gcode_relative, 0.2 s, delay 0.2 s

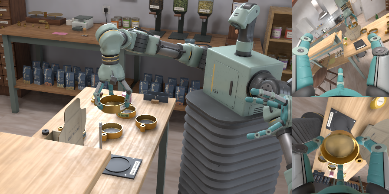R 573 -36 261, -4 3 -100, 69 -72 -5, 93, tips 0 -54 147, 45 25 147, -50 29 147. L 269 340 344, 80 -60 -7, -60 -80 -4, 142, tips 0 82 147, 71 -41 147, -71 -41 147. Base. Camera 1004 1058 801, -42 -81 -40, -90 44 4

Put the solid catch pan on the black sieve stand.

T1 G91 G1 X-0.7 Y4.7 Z-11.3 A0.0 B0.4 C0.7 S77.8
